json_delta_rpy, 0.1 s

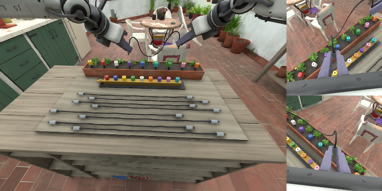R 690 -178 239, 66 34 -67, 50 -86 6, 13. L 652 71 227, 65 -37 -67, -55 -83 -8, 13. Base. Head 0 46. Camera 150 0 433, 70 0 -72, 0 -100 0

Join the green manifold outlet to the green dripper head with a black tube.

{"right": {"position": {"x": 9.4, "y": 5.6, "z": -13.5}, "rotation": {"roll": 2.0, "pitch": -1.4, "yaw": -1.3}, "grip": 0.00}, "left": {"position": {"x": -2.9, "y": -4.2, "z": -17.8}, "rotation": {"roll": -2.4, "pitch": -1.2, "yaw": 1.4}, "grip": 0.00}}
